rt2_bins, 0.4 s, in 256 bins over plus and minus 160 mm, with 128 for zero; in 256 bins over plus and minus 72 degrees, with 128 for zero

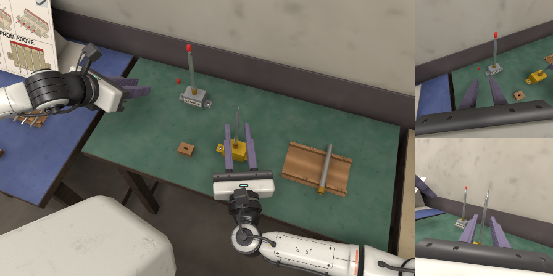R 554 -48 138, 94 34 0, 34 -94 0, 36. L 586 215 173, 67 -22 -71, -31 -95 0, 32. Camera 174 -123 797, 45 18 -87, 31 -95 -4

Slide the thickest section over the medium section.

0 110 119 129 127 130 127 184 128 128 128 128 128 128 191
